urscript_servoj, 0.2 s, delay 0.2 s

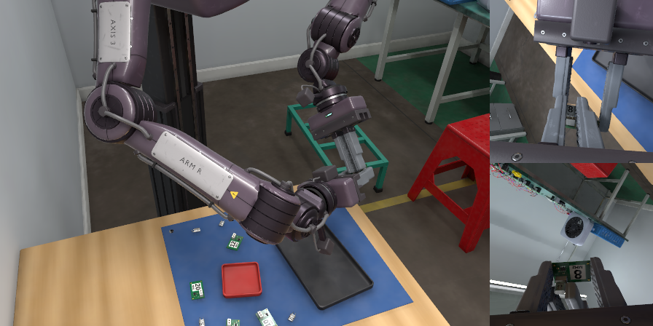R joints 16 34 -24 69 -67 31 -34, 481 -111 165, 18 97 -18, -83 5 -55, 39. L joints 92 2 -129 102 -22 -49 -105, 475 -117 191, 65 -39 -65, -72 -3 -69, 10. Torso joints 881. Base. Camera 653 -763 715, -43 64 -63, 83 56 0
servoj([0.2828, 0.5965, -0.4238, 1.2055, -1.1761, 0.5363, -0.5966]) # right
rq_move(165) # right
servoj([1.5982, 0.0392, -2.2580, 1.7732, -0.3920, -0.8540, -1.8376]) # left
rq_move(233) # left
set_torso([0.881])
set_base([0.000, 0.000, 0.0000])

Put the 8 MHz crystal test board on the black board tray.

servoj([0.2817, 0.6019, -0.4206, 1.2024, -1.1792, 0.5448, -0.6000]) # right
rq_move(186) # right
servoj([1.5977, 0.0441, -2.2587, 1.7744, -0.4055, -0.8581, -1.8343]) # left
rq_move(244) # left
set_base([0.000, 0.000, 0.0001])
